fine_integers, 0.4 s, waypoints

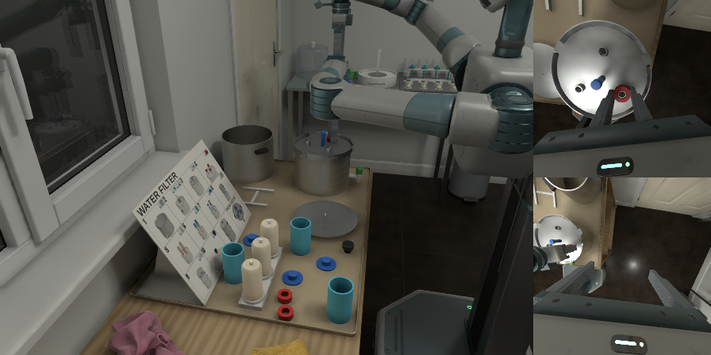R 525 -471 404, 0 0 -100, 0 -100 0, 128. L 508 -227 173, 0 0 -100, 28 -96 0, 36. Base. Camera 362 1202 790, 24 -84 -48, -97 -25 -3
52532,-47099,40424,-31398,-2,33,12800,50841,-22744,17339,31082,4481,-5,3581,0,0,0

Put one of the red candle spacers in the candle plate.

52540,-47108,40414,-31407,-10,21,12800,50866,-22679,17229,31090,4313,-2,2591,-8,17,-1
